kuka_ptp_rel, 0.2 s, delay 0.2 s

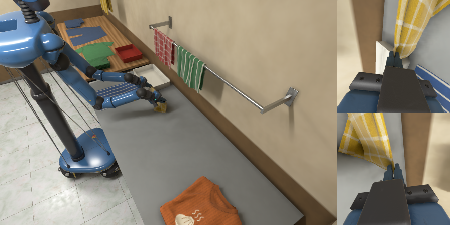R joints 25 17 91 21 -63 -117, 663 -408 134, 77 0 -64, 64 0 77, 9. L joints -42 35 60 -37 -59 -38, 663 -160 120, 77 0 -64, -64 0 -77, 4. Torso joints 687. Base. Camera 129 -1434 1133, 35 62 -70, 87 -50 -1

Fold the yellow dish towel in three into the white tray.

R: PTP_REL {A1 1.04, A2 -1.84, A3 2.12, A4 1.11, A5 -0.92, A6 -0.54}
R: GRIP(4.6)
L: PTP_REL {A1 -1.12, A2 -1.98, A3 2.99, A4 -0.27, A5 -1.48, A6 0.33}
L: GRIP(5.2)
